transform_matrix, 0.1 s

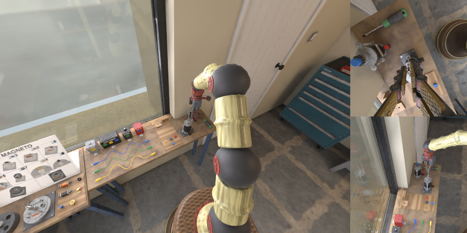R 663 -122 183, -2 1 -100, -98 18 2, 8. Camera 55 171 952, 63 -16 -76, -24 -97 0
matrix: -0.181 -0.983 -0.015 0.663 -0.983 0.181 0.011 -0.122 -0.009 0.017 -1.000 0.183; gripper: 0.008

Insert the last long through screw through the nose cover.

matrix: -0.181 -0.983 -0.012 0.664 -0.983 0.181 0.011 -0.122 -0.008 0.014 -1.000 0.157; gripper: 0.001
